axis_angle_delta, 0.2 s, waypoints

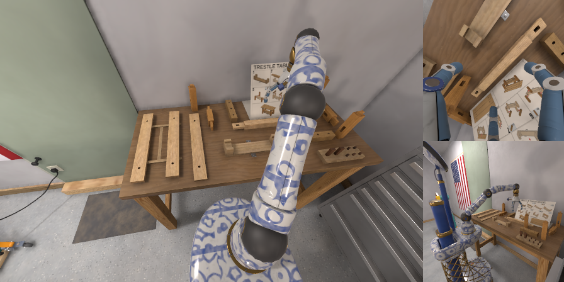R 567 -271 196, -1 0 -100, 99 17 -1, 120, tips 0 -68 147, 59 34 147, -59 34 147. Base. Camera 16 140 643, 63 -9 -77, -14 -99 0

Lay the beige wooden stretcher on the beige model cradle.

position: 2.7 -0.1 -5.3; rotation: -0.10 -0.08 -0.99 5.8; gripper: 10.5; thumb: 0.0 0.5 0.0; index: -0.9 -0.5 0.0; middle: 0.9 -0.5 0.0
base: 0.0 0.0 0.0
